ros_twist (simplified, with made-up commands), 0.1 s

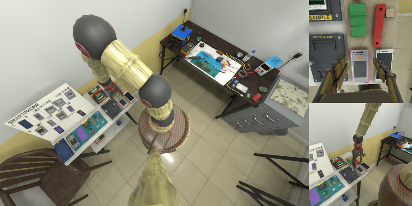R 475 -32 884, -1 0 -100, -23 -97 1, 71. Camera 5 143 1736, 18 -32 -93, -87 -49 0

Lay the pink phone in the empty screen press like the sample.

twist: {linear: {x: -0.002, y: 0.004, z: -0.037}, angular: {x: -0.01, y: -0.06, z: 0.00}}
gripper: {position: 0.071}
